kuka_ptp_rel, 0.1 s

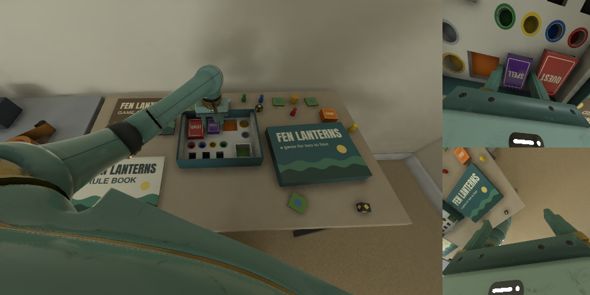R joints 113 -9 81 65 29 136 71, 531 -439 392, 0 0 -100, 0 -100 0, 110. L joints 45 23 -37 81 84 -126 -82, 524 216 31, 0 -1 -100, -41 91 -1, 52. Torso joints 341. Base. Camera 129 25 563, 49 20 -85, 37 -93 0

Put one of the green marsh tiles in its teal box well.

R: PTP_REL {A1 0.01, A2 -0.02, A3 0.01, A4 0.06, A5 -0.01, A6 -0.01, A7 -0.03}
L: PTP_REL {A1 0.69, A2 0.46, A3 -0.08, A4 1.29, A5 2.24, A6 -2.21, A7 2.61}
